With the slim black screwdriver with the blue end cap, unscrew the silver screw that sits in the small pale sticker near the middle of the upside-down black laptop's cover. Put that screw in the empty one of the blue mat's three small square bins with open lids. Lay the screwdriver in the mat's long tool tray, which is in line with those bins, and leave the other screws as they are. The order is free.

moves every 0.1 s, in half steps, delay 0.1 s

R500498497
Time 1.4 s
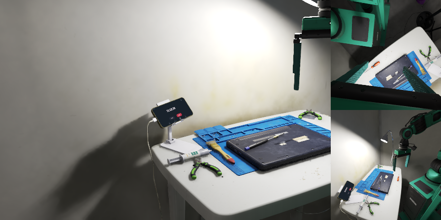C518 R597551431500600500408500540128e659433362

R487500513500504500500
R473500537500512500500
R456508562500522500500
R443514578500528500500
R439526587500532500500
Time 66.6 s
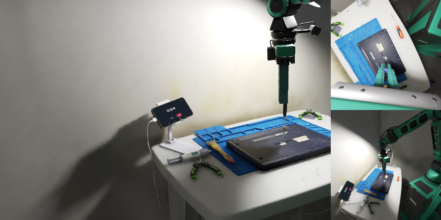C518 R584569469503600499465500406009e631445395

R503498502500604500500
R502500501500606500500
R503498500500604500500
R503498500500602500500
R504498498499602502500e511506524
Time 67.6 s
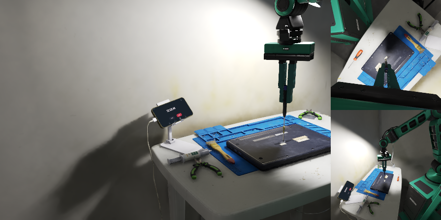C518 R586569470497600498428500569009e640444399

R499498494500602500500
R501498493500604500500
R501498493500604500500
R499498494500604500500
R497498495500604500500
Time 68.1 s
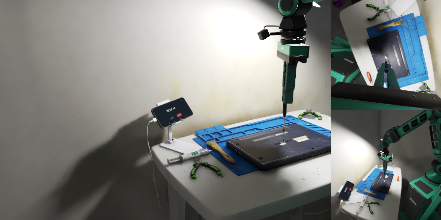C518 R587569469497600501518500598009e644443399

R496498492500598500500
R497500495500560500500
R500500497500520500500
hold
hold
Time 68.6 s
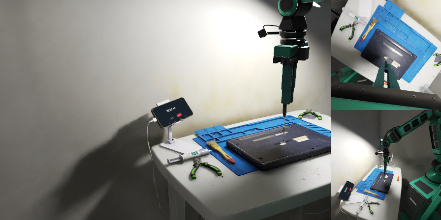C518 R586569468497600502568500573009e645443400

R498504499
R497510498500500497500
R498510496
R500508497500492500500
R503506500500456500500
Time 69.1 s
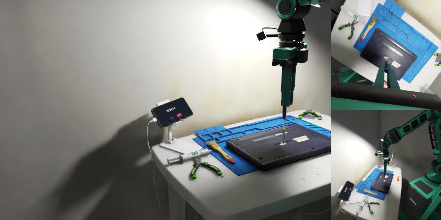C518 R586571468498600502568500574009e644444401

R502506501500418500500e489510517
R500506503500400500500
R500506503500396500500
R500506503500396500500
R499506502500394500500
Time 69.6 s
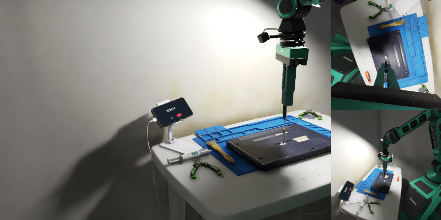C518 R587571469497600500494500600009e643444400

R496506502500394500500
R496506502500394500500
R494506501500396500500
R496506499500392500500
R494506498500394500500
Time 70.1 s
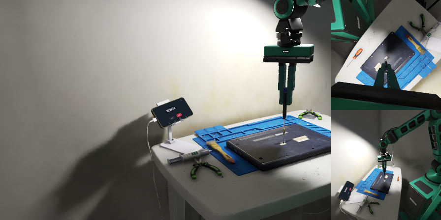C518 R586571470498600498413500550009e639445400

R494506498498394499500
R494506498498394499500e470514515
R497506495500396500500
R495506493500394500500
R495506493500396497500
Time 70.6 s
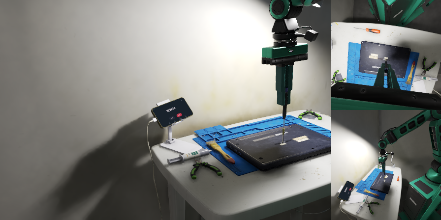C518 R585571470501600498411500455009e634445398

R498506493500394497500
R499506492498394499500
R501506493498396499500
R499506492500394497500
R502506491500394497500
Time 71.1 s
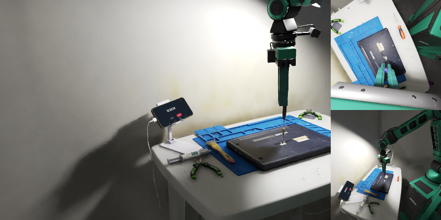C518 R584571469502600500489500401009e631445395

R503506493500396497500
R505506494500394497500
R505506494500394497500
R505506494501394498500e482508503
R507506495501394498500
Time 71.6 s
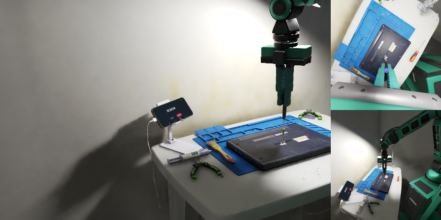C518 R584571468501600502577500436009e629444391

R505506497501394498500
R507506498501394498500
R506506499501396498500
R504504501501402498500
R503490500501440498500
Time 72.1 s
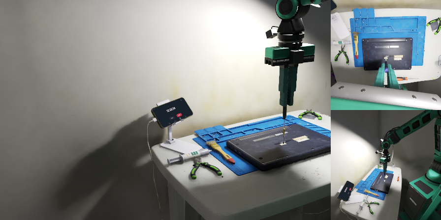C518 R586571468499600502596501528009e628444388

R498478499501486498500
R495478496501540498500
R494490498500582500500
R494498498500600500500
R494500498500604500500
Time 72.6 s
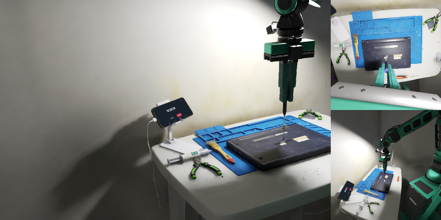C518 R585568468500600503600500505009e630443388

R494498501501604498500
R494498501501602498500e489512527
R496498502500606500500e490512528
R494498501502606501500
R496498502500604500500
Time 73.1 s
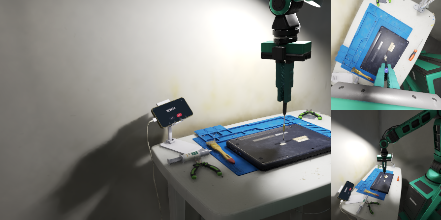C518 R584568468503600502559500419009e629444390

R498498503500604500500
R500500503500606500500
R499498502500602500500
R500498503500602500500
R500498503500604500500
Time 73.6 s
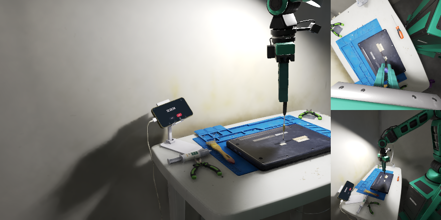C518 R584568470503600499466500406009e631445394

R502500501500606500500
R503500500500606500500
R504498501500604500500
R504498501500604500500
R504498498500604500500
